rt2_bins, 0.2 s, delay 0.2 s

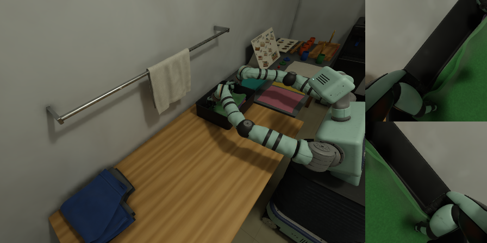R 785 -131 848, -4 0 -100, 99 10 -4, 5, tips 14 27 105, 18 44 105, 6 45 107. L 782 98 852, -4 0 -100, -99 11 4, 4, tips 12 -26 105, 18 -43 106, 3 -43 107. Base. Camera 227 913 1644, 53 -51 -68, -74 -67 -9

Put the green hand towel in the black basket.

0 129 128 128 128 128 128 255 128 124 131 128 132 131 128 132 129 129 128 128 128 128 128 255 127 133 132 128 124 130 128 124 130 128 128 128
